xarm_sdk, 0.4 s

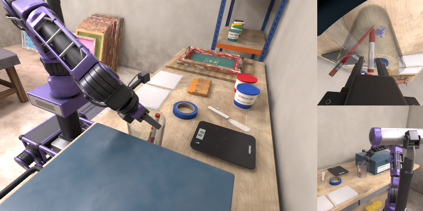R 580 -142 117, 27 57 -77, -90 44 1, 32. Camera 763 -552 493, -31 76 -57, 91 41 5
arm.set_servo_cartesian([579.9, -141.7, 116.6, 179.4, 39.3, -116.4])
arm.set_gripper_position(345)

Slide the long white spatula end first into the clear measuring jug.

arm.set_servo_cartesian([572.0, -159.2, 149.8, 179.4, 39.3, -116.3])
